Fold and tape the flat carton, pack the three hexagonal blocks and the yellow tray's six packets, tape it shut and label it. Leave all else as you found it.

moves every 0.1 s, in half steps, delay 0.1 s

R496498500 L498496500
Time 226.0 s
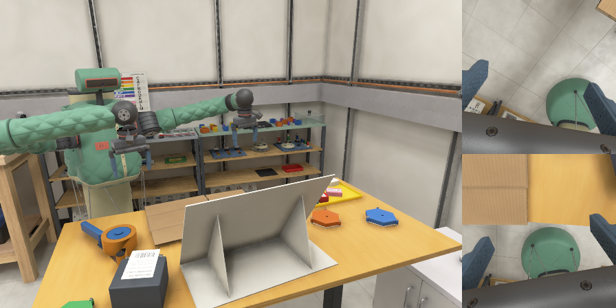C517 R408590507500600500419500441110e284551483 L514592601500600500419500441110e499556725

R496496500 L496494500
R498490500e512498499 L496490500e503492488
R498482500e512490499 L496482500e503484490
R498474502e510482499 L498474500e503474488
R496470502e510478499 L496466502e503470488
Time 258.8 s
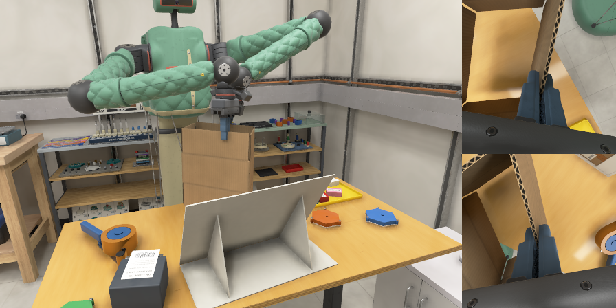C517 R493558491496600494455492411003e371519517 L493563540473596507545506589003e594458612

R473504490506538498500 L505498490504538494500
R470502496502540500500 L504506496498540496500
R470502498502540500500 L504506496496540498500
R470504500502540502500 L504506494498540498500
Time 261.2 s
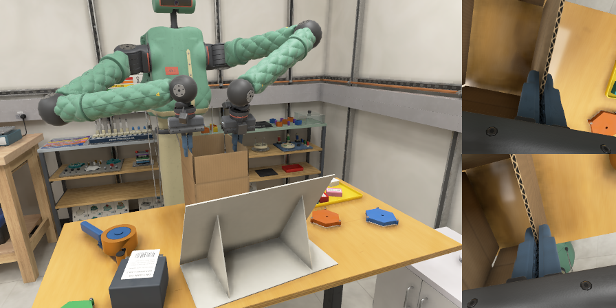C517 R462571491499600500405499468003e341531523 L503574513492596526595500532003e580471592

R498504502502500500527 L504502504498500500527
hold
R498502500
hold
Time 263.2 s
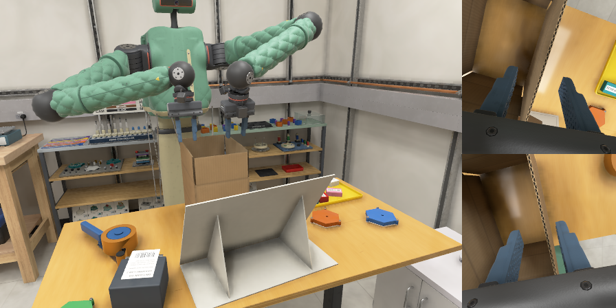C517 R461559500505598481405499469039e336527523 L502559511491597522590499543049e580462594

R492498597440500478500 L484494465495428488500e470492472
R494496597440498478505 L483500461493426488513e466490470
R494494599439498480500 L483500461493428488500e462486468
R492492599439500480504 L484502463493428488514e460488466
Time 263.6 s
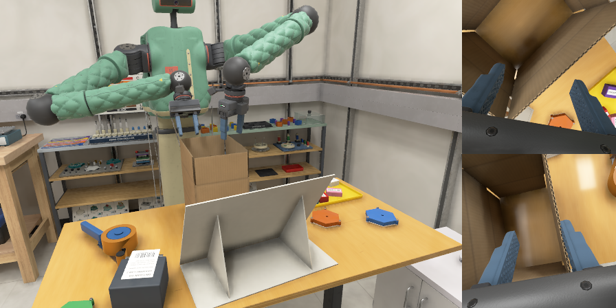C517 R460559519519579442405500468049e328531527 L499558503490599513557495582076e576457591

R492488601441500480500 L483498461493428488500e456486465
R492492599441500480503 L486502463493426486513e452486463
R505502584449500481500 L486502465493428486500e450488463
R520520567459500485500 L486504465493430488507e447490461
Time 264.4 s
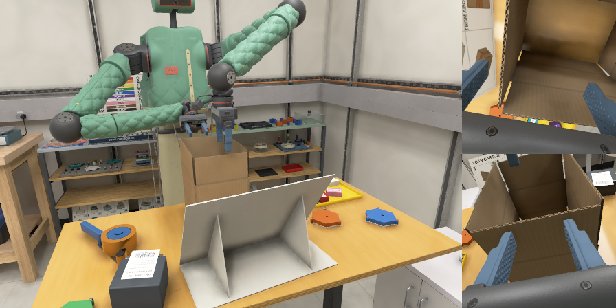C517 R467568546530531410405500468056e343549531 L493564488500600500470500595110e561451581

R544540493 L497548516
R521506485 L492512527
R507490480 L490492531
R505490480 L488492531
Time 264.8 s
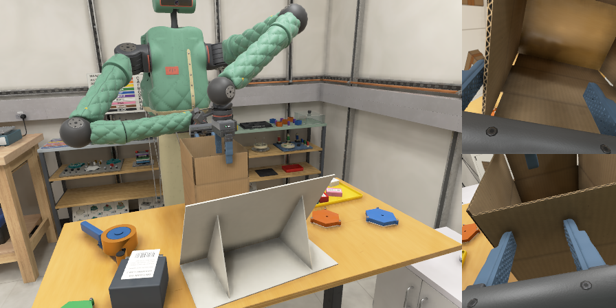C517 R475575543530531410405500468056e350554532 L492573491500600500468500595110e561457579

R505492486
L498498506
L500500502
hold
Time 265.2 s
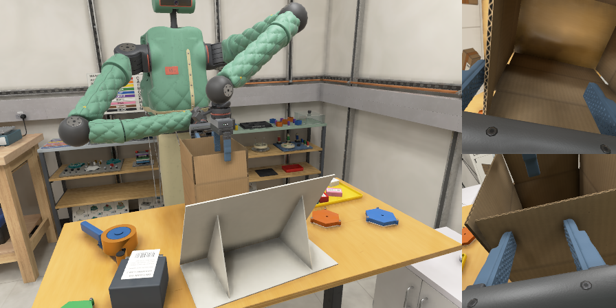C517 R476574540530531410405500468056e350553531 L491572494500600500468500595110e562456580

hold
R503498492e498488494 L495496514
R507498482 L492500525
R508500473 L490502531
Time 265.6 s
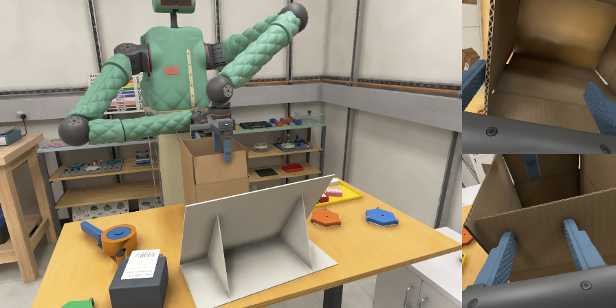C517 R477574539530531410405500468056e350553531 L491573495500600500468500595110e562456580

R510504471 L490506531e496508494
R512510465 L490506527
R514514463e498492496 L491506523
R514522463e498494496 L493506520e506526494
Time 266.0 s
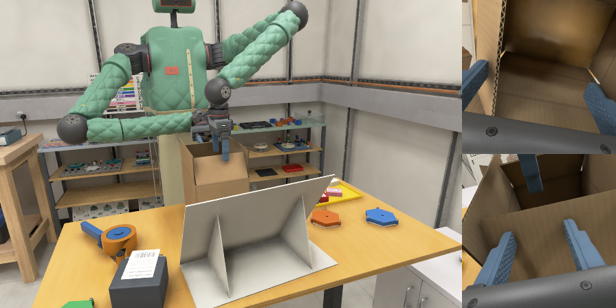C517 R478575533530531410405500468056e349551530 L489574500500600500468501595110e562454581

R514528465e498498500 L493506520e510534497
R510534469e496504502 L493506520e514540495
R508534475e498506504 L495508520e512540497
R505532482e498508504 L493516522e508536495
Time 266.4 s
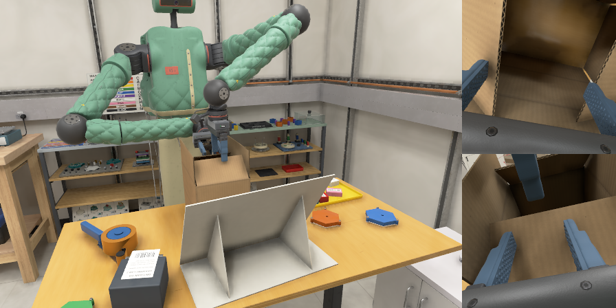C517 R481581526530531410405500468056e349551530 L488576503500600499468501595110e565457582

R503528490e500508504 L490522529
R500516498 L488530531
R500508502 L490536529
L491540523
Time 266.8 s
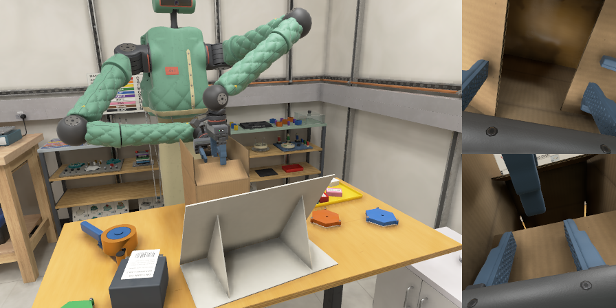C517 R481586524530530410405500468056e348553531 L486582508500600499468501595110e566461582

L493540518
L495528512
hold
hold
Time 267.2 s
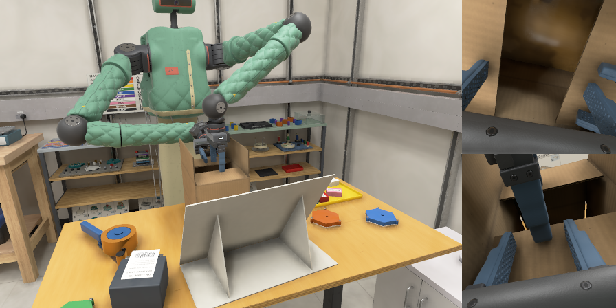C517 R482586524530531410405500468056e348553531 L485588510500600500468501595110e566465581

hold
R476488538
R457476573e481508509
R444470594e479508509
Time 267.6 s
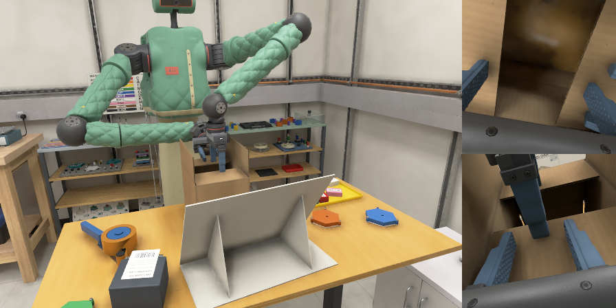C517 R479585528530531410405500468056e348553531 L485588510500600500468500595110e566465581

R444466590500500500497e480506507
R437472574e469504510 L500502504
R431474548e450494509
R417478513498502500493e418476509
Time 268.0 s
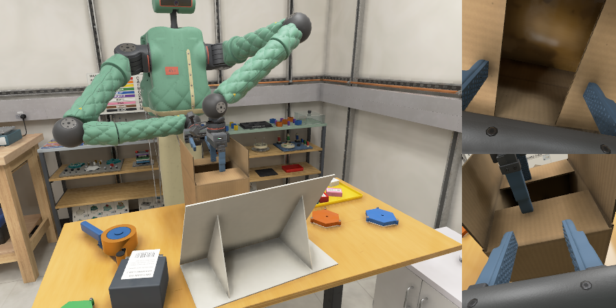C517 R467579545531531410405500468053e342555533 L485587510500600500468500595110e566465581

R409482484498500500487e394458511
R415482461e391448513
R439486452500500500500e410450510
R474490438e444454502
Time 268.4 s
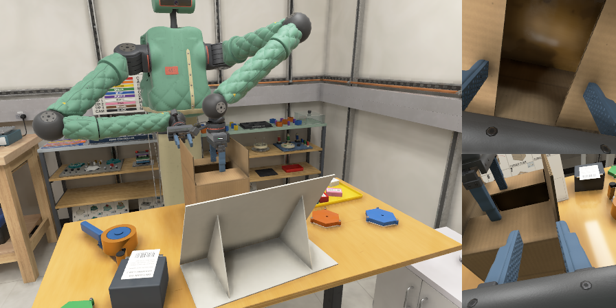C517 R450576541531531410405500468040e324548536 L485587510500600500468500595110e566465581

R507494427e479464491
R529496422e501472486
R529498426500500500460e505476486
R519496451
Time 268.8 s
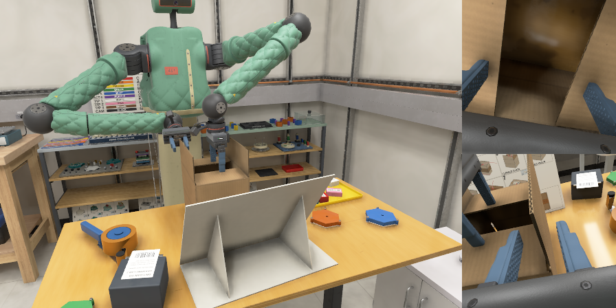C517 R451575525530531410405500468040e317541535 L485588510500600500468500595110e566465581

R507498484
hold
hold
hold
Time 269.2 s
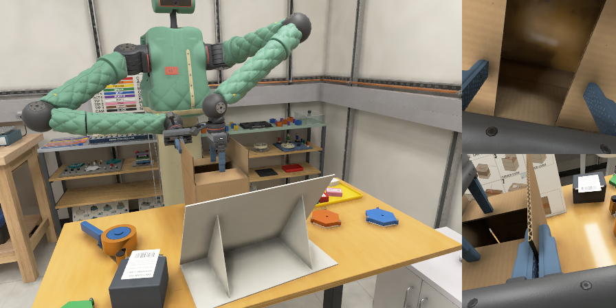C517 R452575521530531410405500468003e317539534 L485588510500600500468500595110e566465581

R502496504498500504500
R508496505495500514500
R517496509490500529500
R523500511485500543500e566488470
R527502510481500553500e580482465
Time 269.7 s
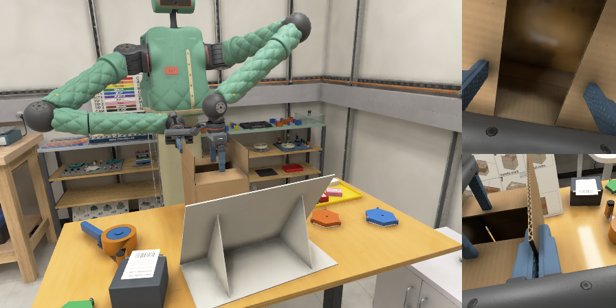C517 R454575521526530408406486469003e325538531 L485587511500600500468500595110e566465581

R529506510480500559500e590480464
R529510512478500564500e594480466
R527514512476500566500e594478468
R525516512476500566500e594476472
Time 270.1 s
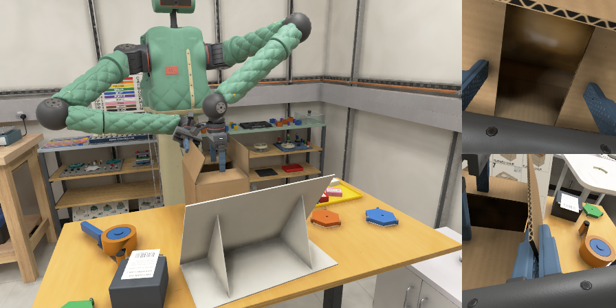C517 R458577523516527405418450473003e338535525 L485588510500600500468500595110e566465581

R521516511480500559500e583478479
R516514507483500549500e557492488
R510514507485498543500e519542513 L500496502
R506510506490500529500e495556520 L510460505e506488508
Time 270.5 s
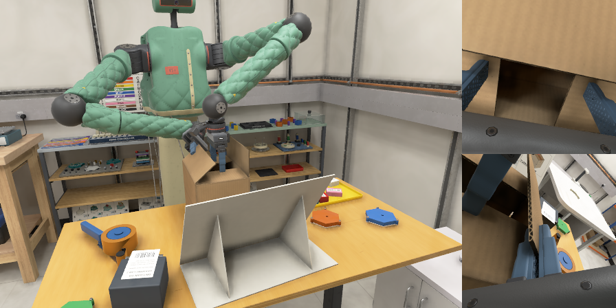C517 R463580524506518402445419482003e355532521 L486588510500600500468500595110e566465581

Re491536515 L519420509500496500500e517462523
L517404511498470500500e516450527
L503420516500442500500e505460518
L493426514500424500500e495458510
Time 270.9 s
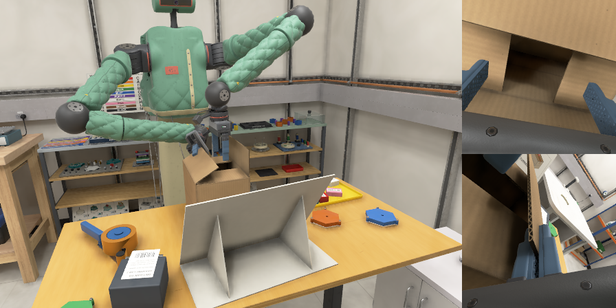C517 R463582524504515401455412485003e354539524 L489574512500600499455501590110e570453587

L489430515500422500496e488456507
L491436519500420500500e491460509
R498498502498498502500 L499448522502420500482e497466512
L510466525502418500500e507484514
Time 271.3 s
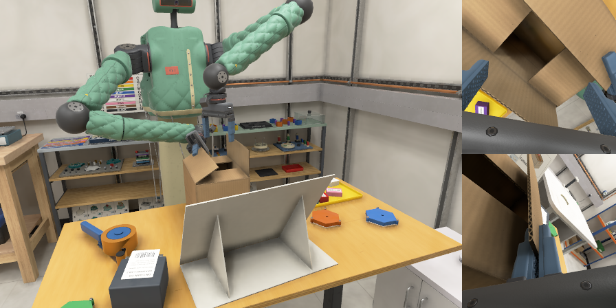C517 R464582524504515401455412485003e354539524 L487562515500600499419501558106e569445590

L518480527500418500485e527516516
L524494529500418500500e529522516
L528502528500420500493e521510515
L524518525500436500500e518524507
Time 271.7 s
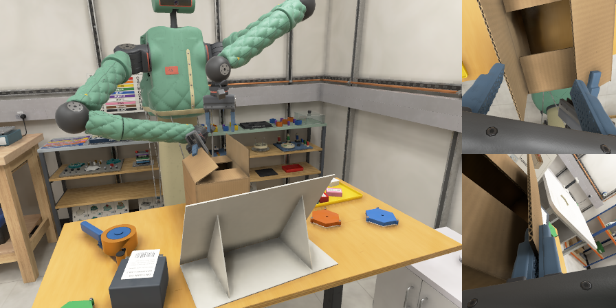C517 R463582524505515401455412485003e354539524 L490557520500600500400500503077e573442595

L517536521500454500500e526554500
L509562513500474500500
L502576506
L486554499
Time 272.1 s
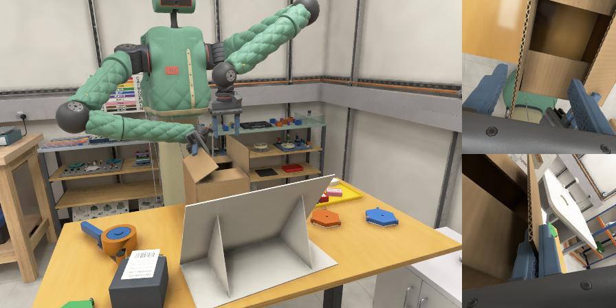C517 R463581525504514401455412485003e354539524 L494565523500600500405500468070e578448596

L473518492
L463496490
L461496490
L457502491e466514464
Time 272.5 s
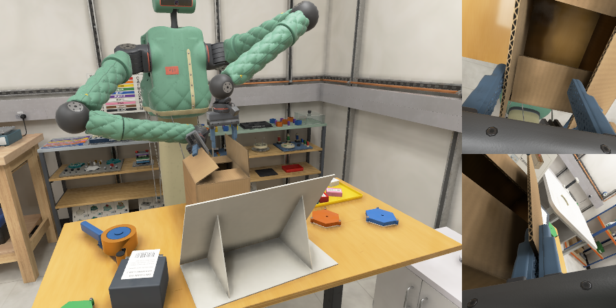C517 R463582524504515401455412485003e354539524 L490572522501600500405501468070e573453591

L457506489e464516462
L457514487e466522462
L459518487e470530464
L463524490e474532468
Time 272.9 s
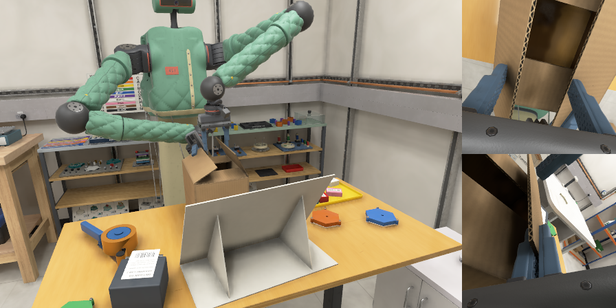C517 R463582524503515401455412485003e354539524 L483574519501600500405501468071e568454586

R504496506500496500510 L470524494e476532471
L480516497e487528481
Le493520488
hold
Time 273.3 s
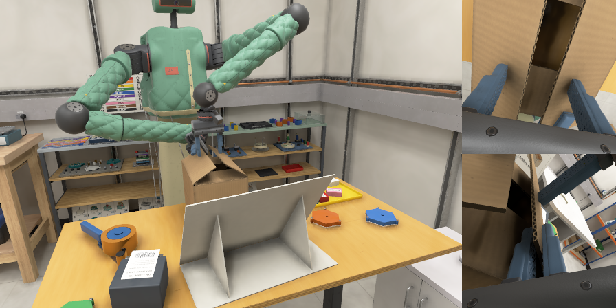C517 R463582525504515401455412485013e354539524 L477578517501600500405501468070e564456581

hold
R502498502
R500498504
R495498518e481544521
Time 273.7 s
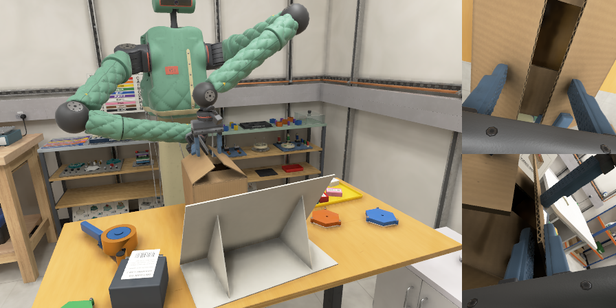C517 R463582525505515401455412485013e354539524 L477578517501600500405501468070e564456581

R488498539e463584542
R480500557e450616565
R474498570e451620577
R471500582e452626591
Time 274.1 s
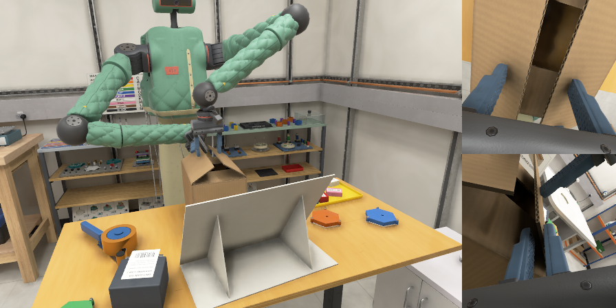C517 R460581534505515401456412484013e346559535 L477578518501600500405501468070e564456581

R468498588e456620597
R473498576e465592582 L500514502
R483498547e479552551 L500530502
R493498522e492524525 L500542502
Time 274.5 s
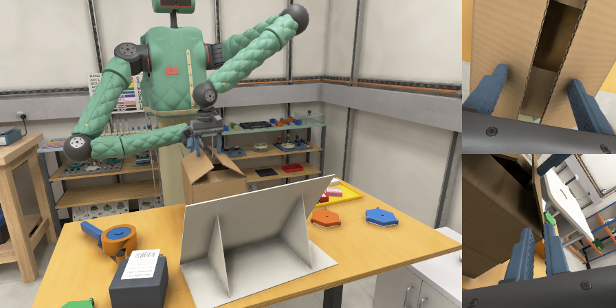C517 R456581548505515401455412484013e340575549 L477579517501600500405501468070e564457581

R499500508e497508508 L502548502
L502542502
R500498502 L502536502
L500524504
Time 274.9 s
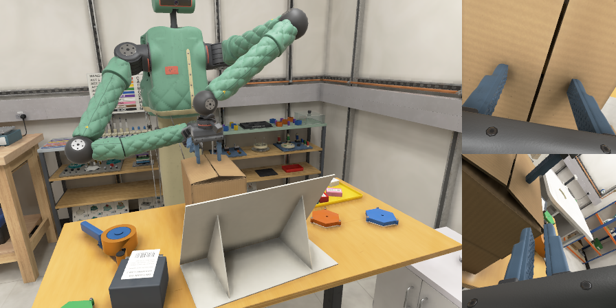C517 R455582549505515401456412485013e339579552 L477586517500600500405500468069e563461579

hold
hold
R455504487528502500517
R412510468556502500530e385474521
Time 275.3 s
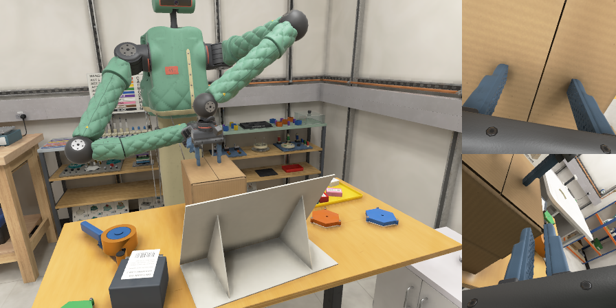C517 R455582549505516401456412483013e339579552 L477587517500600500405500468069e563463579

R391514453566502498500e357454521
R398514440562502498510e365440519
R415516431552504497500e385438515
R425514419544506497509e398432510
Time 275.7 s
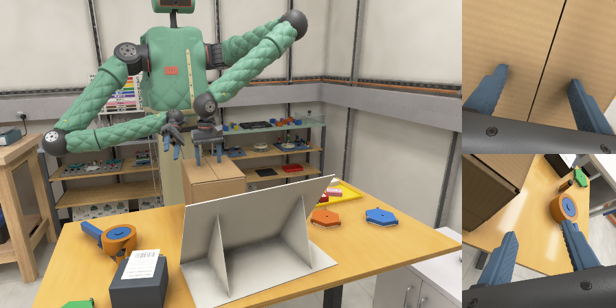C517 R434585539504557418454428448051e314571557 L477587517500600500405500468069e563463579

R432518410540506497500e414434507
R436518406538506498508e426434505
R434516404538506498500
R434514406538506498508
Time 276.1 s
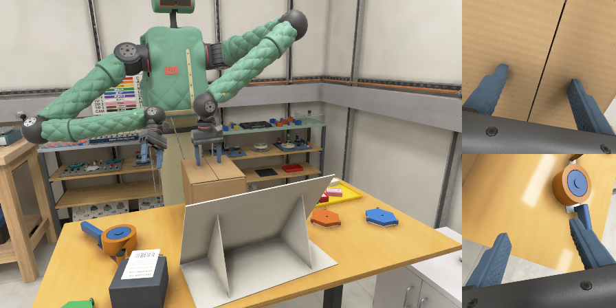C517 R419590520502578437450447432068e295558559 L477588517500600500405500468069e563463579

R434516408538506498500
R436516408538506498508
R436514406538506500500
R436514408536508500508
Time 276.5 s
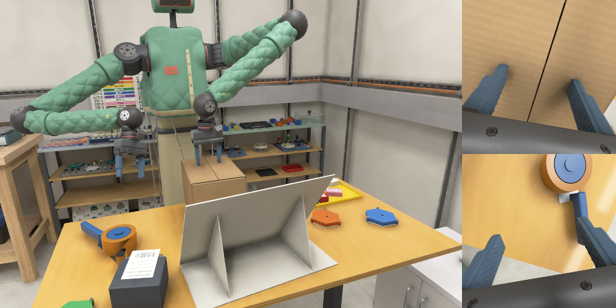C517 R403594497501593464445470422084e284545560 L477588517500600500405500468069e563463579

R434514406538508502500
R436512410536508502508
R436510408536506500500
R438510414534506500500
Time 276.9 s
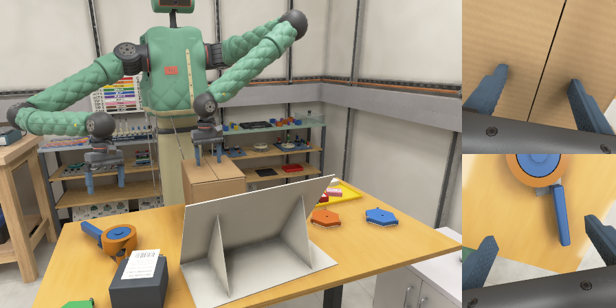C517 R391597480500599487441489420100e285542558 L477588517500600500405500468069e563463579

R461504446522504501500e530498472
R487500483
hold
hold
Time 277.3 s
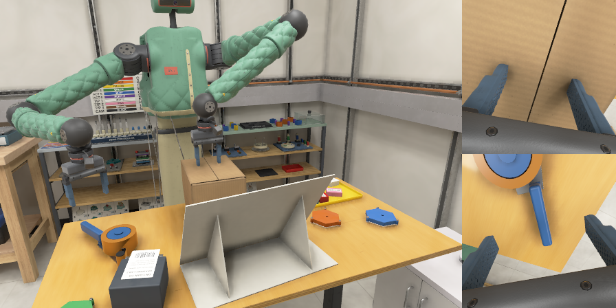C517 R384598470500600500439500420100e288541554 L477588517500600500405500468069e563463579

hold
hold
R502498502
R504498502
hold
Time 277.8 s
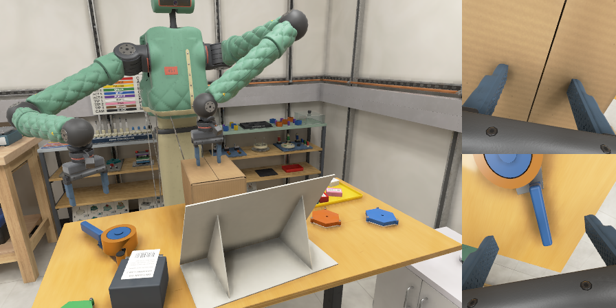C517 R384598471500600500439500420100e288541554 L477588517500600500405500468069e563463579

hold
hold
R502542502500500500479
R504590502500500500460
R506618504500500500462
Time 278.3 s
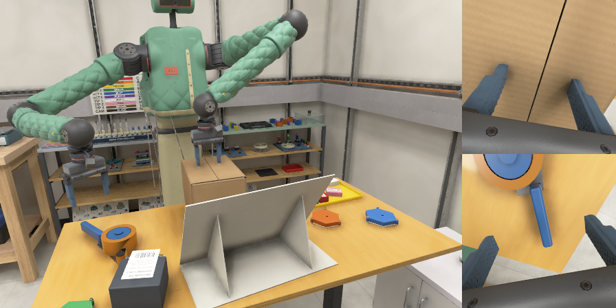C517 R384601470500600500439500420096e289542554 L477588517500600500405500468069e563463579

R504610502500498500476
R504602502
R502592502
R502570502498500500500e528528498
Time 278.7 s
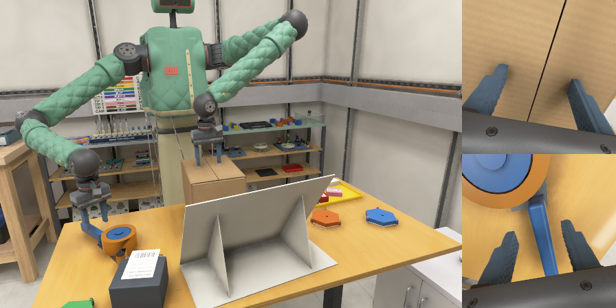C517 R385625470500600501440501420050e293551556 L477588517500600500405500468069e563463579

R500552504
R500524502
hold
hold
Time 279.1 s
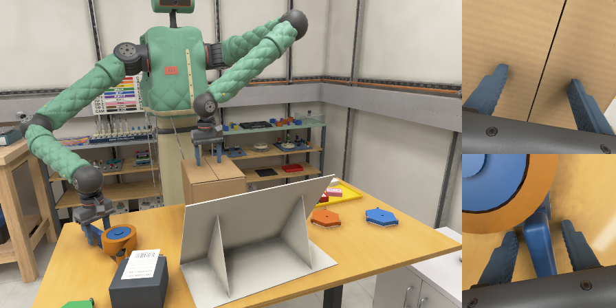C517 R385637470500600500440500420050e296555557 L477588517500600500405500468069e563462579

R500496502498500500460
R500496502500500500460
R500498502500500500460
R502496502500500500469
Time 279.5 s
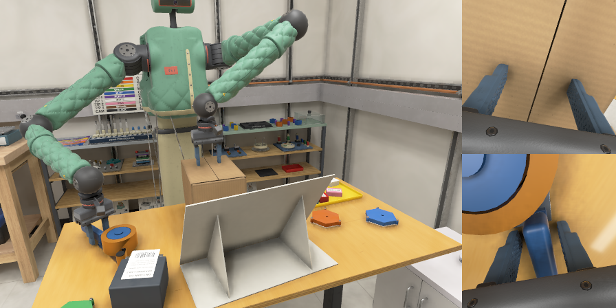C517 R385637471500600500440500420031e296555557 L477588517500600500405500468069e563462579

hold
hold
hold
hold
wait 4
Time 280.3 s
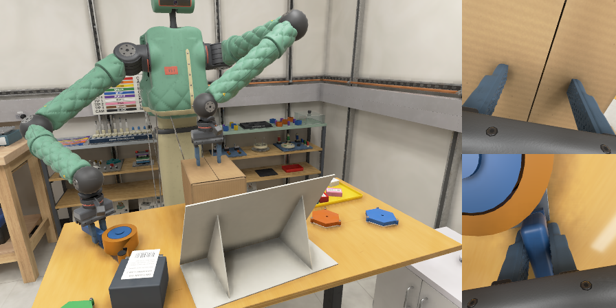C517 R385637470500600500440500420022e296555557 L477588517500600500405500468069e563462579

hold
R500496502
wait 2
R504482506500520500500
R511466511500540500500
R529444520498556500500
R546424531498562498500
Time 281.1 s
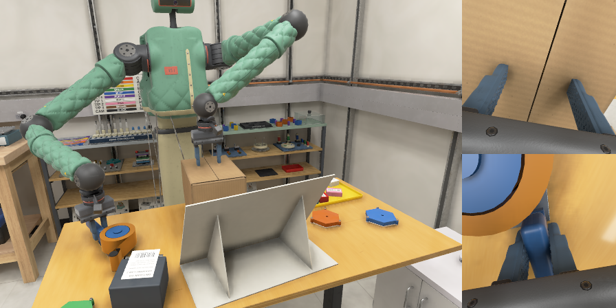C517 R386633472499600501426500433022e296555557 L477588517500600500405500468069e563462579

R564410536502564494500
R576406535505562488500
R590408528512556471500e531520490
R600408522519554457500e530526496
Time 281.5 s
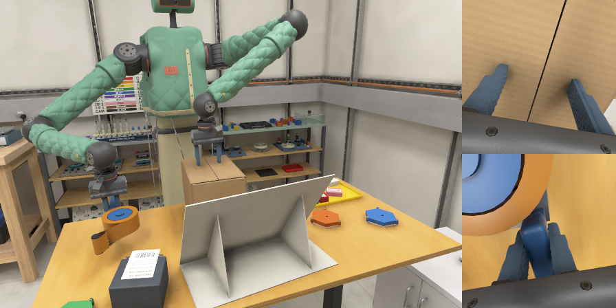C517 R400616478504600502404505472022e298557556 L477588517500600500405500468069e563462579

R605408513525550450500e538534498
R607410507529546450500e550538495
R610408499533544452500
R610414491533540456500
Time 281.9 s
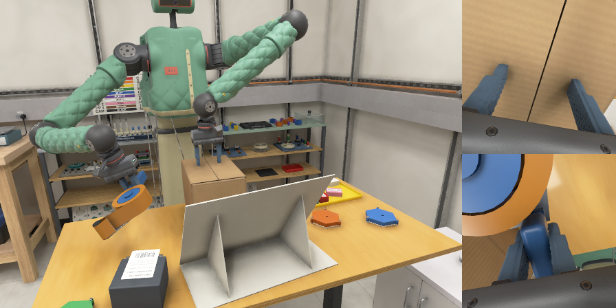C517 R422598480540591513408539511022e304562556 L477588517500600500405500468069e563463579

R613416485536538460500
R615416481539536459500
R611420477542532461500
R612420473544530463500
